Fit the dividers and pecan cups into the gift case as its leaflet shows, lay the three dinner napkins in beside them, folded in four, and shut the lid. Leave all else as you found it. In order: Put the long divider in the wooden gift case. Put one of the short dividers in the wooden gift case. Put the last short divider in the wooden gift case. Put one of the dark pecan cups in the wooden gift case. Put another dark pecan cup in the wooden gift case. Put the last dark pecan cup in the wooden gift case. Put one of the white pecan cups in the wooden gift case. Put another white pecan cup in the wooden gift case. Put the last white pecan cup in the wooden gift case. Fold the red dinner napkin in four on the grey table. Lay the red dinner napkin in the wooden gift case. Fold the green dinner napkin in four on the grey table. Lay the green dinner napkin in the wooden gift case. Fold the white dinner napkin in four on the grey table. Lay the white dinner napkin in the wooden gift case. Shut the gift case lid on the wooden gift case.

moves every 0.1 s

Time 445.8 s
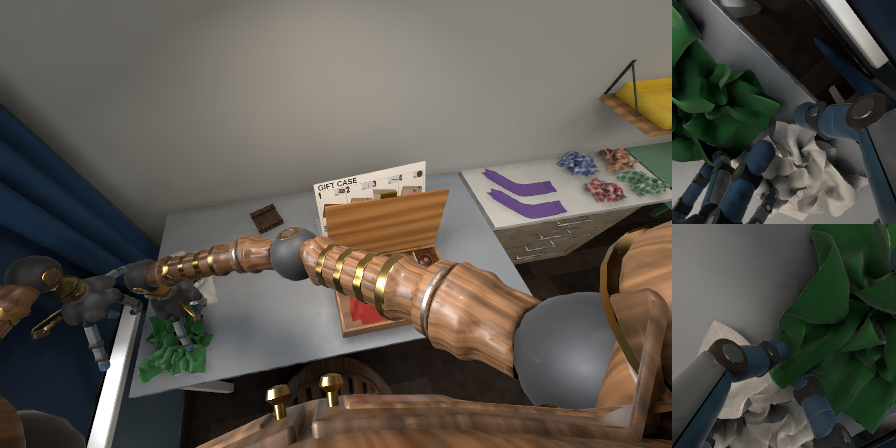C556 R377722315499600500402499482000t500492679i616500677m500511679r380500675e476619312 L337699306500600500402500482031t500526679i646500658m500475679r355500658e338610203

R501489499r502500501
R500490499500500499500r504500502
R501491500
R501492499
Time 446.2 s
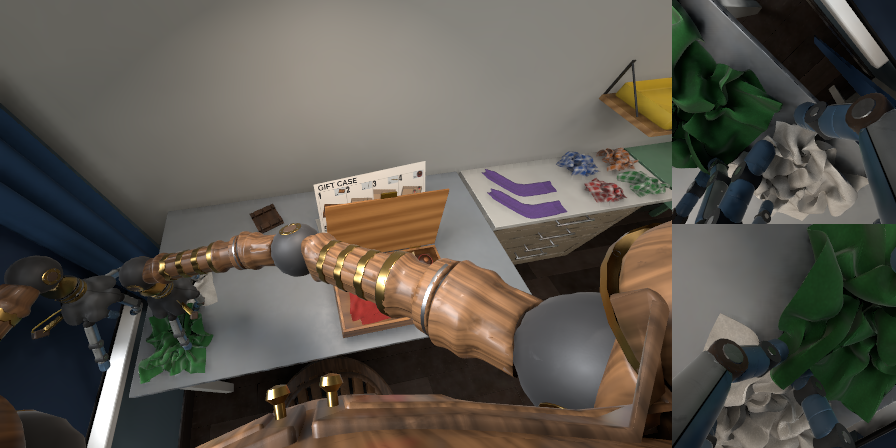C556 R377718315500600500402500482000t500492679i616500677m500511679r384500677e477618314 L337699306500600500402500482031t500526679i646500658m500475679r355500658e338610203

R500494499
R500496499
R501498499
hold
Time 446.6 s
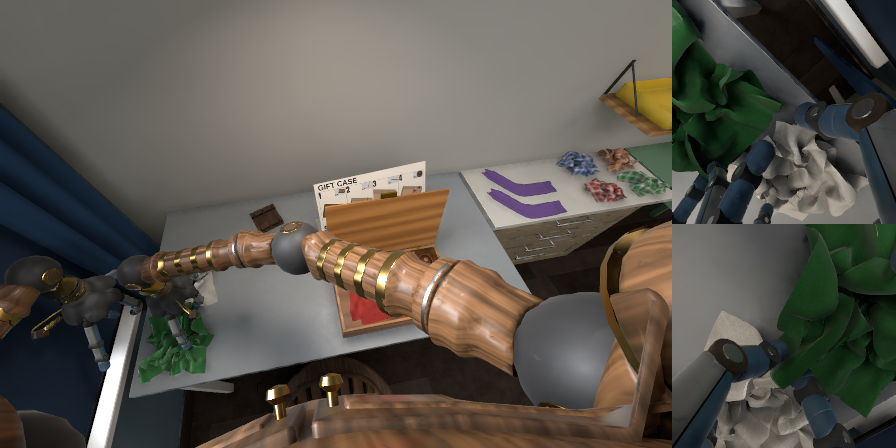C556 R377716315500600500402500482000t500492679i616500677m500511679r384500677e477617315 L337699306500600500402500482031t500526679i646500658m500475679r355500658e338610202

hold
R502499499
R504499499
R507499499
R510498498
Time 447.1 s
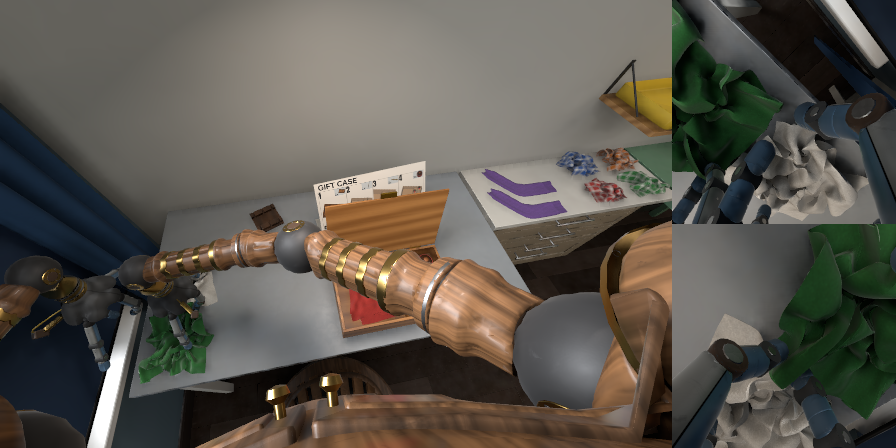C556 R378716315500600500402500482000t500492679i616500677m500511679r384500677e479618316 L337699306500600500402500482031t500526679i646500658m500475679r355500658e338610203

R513497499
R516497499
R518497500e515503513
R519497499
